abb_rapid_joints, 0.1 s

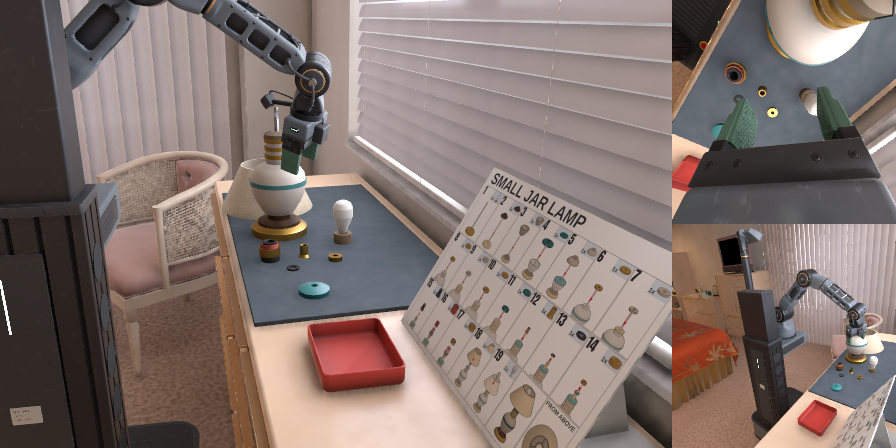R joints 88 37 90 19 62 24, 129 -485 211, 29 13 -95, 81 -56 17, 71. Torso joints 512. Base. Camera -1107 -350 498, 93 -16 -33, -17 -99 0
MoveAbsJ [88.4,36.6,89.5,19.3,62.5,24.4], vmax, fine, tool0;
g_MoveTo 71.4;
Set_torso [512.1];
Set_base [0.0,0.0,0.0];

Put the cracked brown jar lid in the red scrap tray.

MoveAbsJ [86.6,33.3,87.9,26.0,70.8,39.7], vmax, fine, tool0;
g_MoveTo 72.2;
Set_base [-0.1,0.0,0.0];
